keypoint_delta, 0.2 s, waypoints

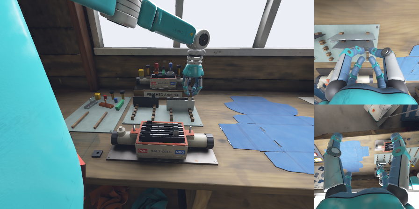R 253 -156 140, 0 100 0, -61 0 79, 126, tips 0 -73 123, 72 0 123, 0 72 123, -72 0 123. L 152 224 540, 0 100 0, 75 0 66, 19, tips 0 16 123, 16 0 123, 0 -16 123, -16 0 123. Base. Head 53 28. Camera 324, 0 47 88, 100 0 0

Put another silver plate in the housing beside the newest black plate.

R500500500499500500500500500m500500500 L498511501498500494504500500t500500500i501500500m500500500r500500500 B500500500
